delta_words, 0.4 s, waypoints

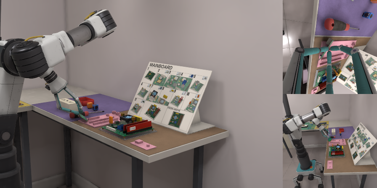R -296 458 1723, 55 80 23, 75 -59 29, 7, tips 0 -11 197, 9 3 199, -9 3 200. Base. Camera 510, 0 21 98, 100 0 0

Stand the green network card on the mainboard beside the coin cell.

R right 1 down 1 near 8 tipaway 3 ccw 6 tipright 7 open 1t500499501i499499500m500500500 B500500500
